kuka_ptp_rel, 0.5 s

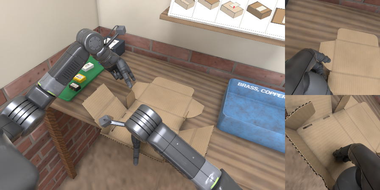R joints 75 25 -63 111 50 -99 58, 479 -42 27, -18 -5 -98, 96 23 -19, 96, tips 16 -13 122, 21 106 124, 4 104 125, -13 107 121, -28 104 102. L joints 79 13 -30 63 51 -90 64, 681 76 125, -16 -69 -71, -86 -26 44, 72, tips 15 13 123, 15 -105 124, 7 -43 75, -10 -40 66, -22 -39 60. Torso joints 180. Base. Camera 124 -168 614, 69 24 -68, 37 -93 4

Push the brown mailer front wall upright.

R: PTP_REL {A1 -0.90, A2 4.49, A3 1.34, A4 -2.21, A5 6.46, A6 9.13, A7 -20.38}
R: SET_thumb({thumb_x -0.7, thumb_y 1.0, thumb_z -0.3})
R: SET_middle({middle_x 0.1, middle_y 2.6, middle_z 0.3})
L: PTP_REL {A1 -0.09, A2 -0.15, A3 -0.03, A4 -0.74, A5 -0.09, A6 0.46, A7 -0.45}
